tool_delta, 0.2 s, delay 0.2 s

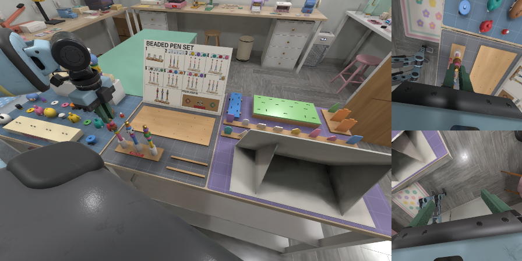R 541 161 -74, 0 100 0, 87 0 -50, 110. L -290 352 373, 0 100 -1, 27 2 96, 12. Base. Head 30 48. Camera 513, 0 74 67, 100 0 0

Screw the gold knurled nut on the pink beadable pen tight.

R500500500 L500500500500500509497 B500500500 E499500
